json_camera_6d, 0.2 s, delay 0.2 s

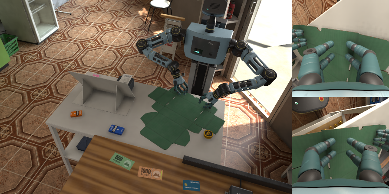R 283 -36 1722, 38 85 38, 70 1 -72, 26, tips 19 -19 130, 19 23 131, -19 23 131, -19 -19 130. L 420 44 1639, -40 42 81, 68 73 -4, 28, tips 18 21 130, 19 -23 131, -19 -23 131, -19 20 130. Base. Camera 2022, 2 -73 -68
{"right": {"position": [0.283, -0.036, 1.722], "rotation": [0.613, -0.532, 0.584, 0.695, 0.012, -0.719], "gripper": 0.026, "thumb": [0.019, -0.019, 0.130], "index": [0.019, 0.023, 0.131], "middle": [-0.019, 0.023, 0.131], "ring": [-0.019, -0.019, 0.130]}, "left": {"position": [0.420, 0.044, 1.639], "rotation": [0.613, -0.533, 0.583, 0.679, 0.733, -0.043], "gripper": 0.028, "thumb": [0.018, 0.021, 0.130], "index": [0.019, -0.023, 0.131], "middle": [-0.019, -0.023, 0.131], "ring": [-0.019, 0.020, 0.130]}, "base": [0.000, 0.000, 0.000]}

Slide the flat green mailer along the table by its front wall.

{"right": {"position": [0.257, -0.043, 1.731], "rotation": [0.422, -0.618, 0.663, 0.794, -0.102, -0.600], "gripper": 0.036, "thumb": [0.019, -0.029, 0.133], "index": [0.019, 0.023, 0.131], "middle": [-0.019, 0.023, 0.131], "ring": [-0.019, -0.029, 0.133]}, "left": {"position": [0.413, 0.013, 1.677], "rotation": [0.419, -0.619, 0.664, 0.778, 0.622, 0.089], "gripper": 0.035, "thumb": [0.019, 0.027, 0.132], "index": [0.019, -0.023, 0.132], "middle": [-0.019, -0.023, 0.132], "ring": [-0.019, 0.027, 0.132]}, "base": [0.000, 0.000, 0.000]}
